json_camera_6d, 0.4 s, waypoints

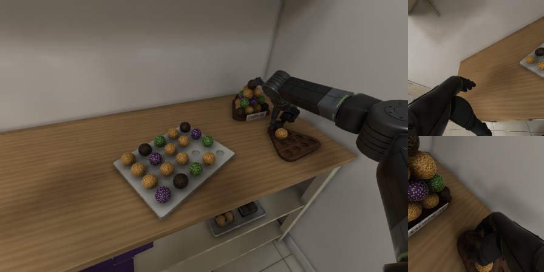R 311 -49 725, -3 78 63, 87 -29 40, 26, tips 15 18 125, 14 72 126, 6 45 63, -10 43 56, -22 42 51. L -346 93 201, -3 77 63, 68 48 -55, 96, tips 15 12 123, 21 -106 124, 4 -106 125, -13 -107 122, -28 -104 102. Base. Head -15 33. Camera 452, 3 -77 -63
{"right": {"position": [0.311, -0.049, 0.725], "rotation": [-0.496, -0.560, 0.664, 0.868, -0.293, 0.401], "gripper": 0.026, "thumb": [0.015, 0.018, 0.125], "index": [0.014, 0.072, 0.126], "middle": [0.006, 0.045, 0.063], "ring": [-0.010, 0.043, 0.056], "little": [-0.022, 0.042, 0.051]}, "left": {"position": [-0.346, 0.093, 0.201], "rotation": [0.729, -0.418, 0.542, 0.684, 0.477, -0.552], "gripper": 0.096, "thumb": [0.015, 0.012, 0.123], "index": [0.021, -0.106, 0.124], "middle": [0.004, -0.106, 0.125], "ring": [-0.013, -0.107, 0.122], "little": [-0.028, -0.104, 0.102]}, "base": [0.000, 0.000, 0.000], "head": [-0.255, 0.570]}

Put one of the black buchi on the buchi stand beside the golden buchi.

{"right": {"position": [0.311, -0.045, 0.727], "rotation": [-0.496, -0.560, 0.664, 0.868, -0.293, 0.401], "gripper": 0.031, "thumb": [0.015, 0.015, 0.125], "index": [0.014, 0.075, 0.126], "middle": [0.006, 0.044, 0.063], "ring": [-0.010, 0.043, 0.056], "little": [-0.021, 0.041, 0.052]}, "left": {"position": [-0.346, 0.093, 0.202], "rotation": [0.733, -0.413, 0.540, 0.679, 0.478, -0.557], "gripper": 0.096, "thumb": [0.015, 0.012, 0.123], "index": [0.021, -0.106, 0.124], "middle": [0.004, -0.106, 0.125], "ring": [-0.013, -0.107, 0.122], "little": [-0.028, -0.104, 0.102]}, "base": [0.000, 0.000, -0.001], "head": [-0.271, 0.566]}
